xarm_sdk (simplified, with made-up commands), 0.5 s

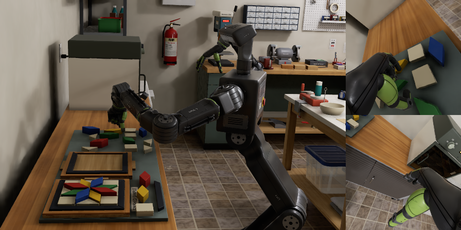R 250 -321 260, -1 0 -100, 97 26 -1, 96, tips 15 -12 123, 21 106 124, 4 106 125, -13 107 122, -28 104 102. L 498 238 51, -2 0 -100, -58 81 1, 31, tips 15 -15 108, 16 -79 109, 7 -44 74, -10 -41 66, -21 -39 59. Base. Camera -286 1931 615, 30 -92 -25, -95 -32 4
right.set_servo_cartesian([250.0, -320.8, 260.5, -179.5, -0.1, 105.1])
right.set_gripper_position(850)
right.move_thumb(15.0, -12.1, 123.1)
right.move_index(21.1, 105.7, 124.2)
right.move_middle(4.0, 106.3, 125.3)
right.move_ring(-12.5, 106.7, 121.6)
right.move_little(-28.1, 104.4, 102.2)
left.set_servo_cartesian([498.1, 237.9, 51.1, 179.5, -1.1, -144.5])
left.set_gripper_position(276)
left.move_thumb(15.3, -15.2, 108.2)
left.move_index(15.8, -79.0, 108.6)
left.move_middle(6.6, -43.7, 73.7)
left.move_ring(-9.8, -40.5, 66.1)
left.move_little(-21.2, -39.4, 59.4)
base.move(0.0, 0.0, 0.0)

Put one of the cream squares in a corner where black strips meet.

right.set_servo_cartesian([250.6, -322.1, 260.0, -179.5, -0.1, 105.1])
right.move_thumb(14.9, -12.0, 123.1)
left.set_servo_cartesian([493.4, 146.9, 38.6, 180.0, -0.3, -158.4])
left.set_gripper_position(278)
left.move_thumb(14.6, -15.3, 108.5)
left.move_index(15.8, -78.9, 108.6)
left.move_middle(6.6, -43.7, 73.8)
left.move_ring(-9.8, -40.6, 66.1)
left.move_little(-21.0, -39.3, 59.4)
base.move(0.1, 0.1, 0.0)
